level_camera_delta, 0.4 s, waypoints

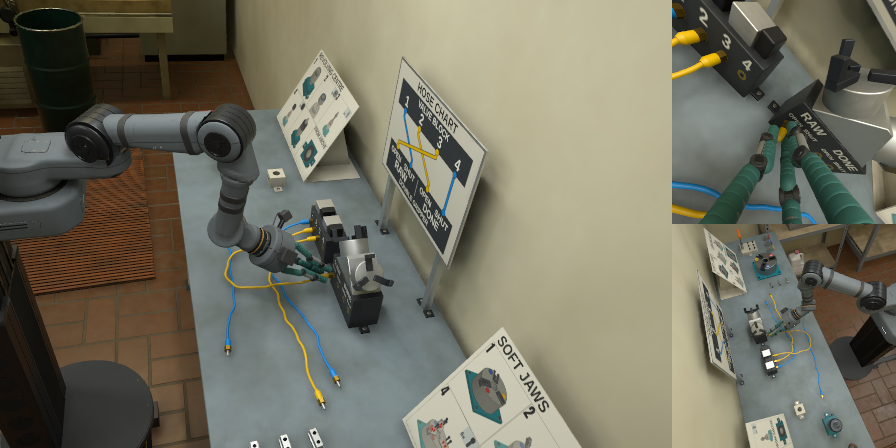R 73 968 982, 75 62 23, 59 -79 19, 16. Base. Camera 1025, 7 63 77, 99 -11 0

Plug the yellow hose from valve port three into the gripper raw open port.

R512499505501499496484 B500500500
